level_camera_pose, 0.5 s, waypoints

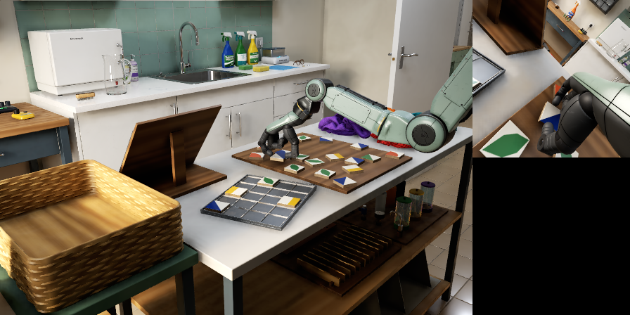R 131 460 1334, 0 100 0, -87 0 49, 25, tips 22 25 129, 23 86 131, 8 52 84, -14 49 75. Base. Camera 488, -1 32 95, 100 2 0
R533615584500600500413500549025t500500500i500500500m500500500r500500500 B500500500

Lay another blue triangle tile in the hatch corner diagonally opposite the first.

R538607560500600500412500547010t500505498i501492497m500501493r500501495
